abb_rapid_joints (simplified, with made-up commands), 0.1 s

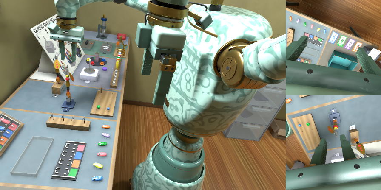R joints 113 21 -107 76 -103 100 -59, 558 -114 237, 0 0 -100, 99 -16 0, 30. L joints 6 129 23 123 164 -101 70, 339 312 382, 0 0 -100, 0 100 0, 110. Torso joints 319. Base. Camera 456 663 578, -24 -81 -53, -97 18 16
T_ROB_R: MoveAbsJ [113.5,20.6,-106.8,76.5,-103.4,99.8,-58.8], v10, fine, tool0;
T_ROB_R: g_MoveTo 30.4;
T_ROB_L: MoveAbsJ [6.2,128.9,22.7,123.0,163.9,-100.6,70.3], v10, fine, tool0;
T_ROB_L: g_MoveTo 110.0;
Set_torso [319.2];
Set_base [0.0,0.0,0.0];

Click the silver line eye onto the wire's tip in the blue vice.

T_ROB_R: MoveAbsJ [116.3,23.2,-105.6,84.6,-103.2,101.1,-54.0], v400, fine, tool0;
Set_base [-0.1,0.0,0.0];
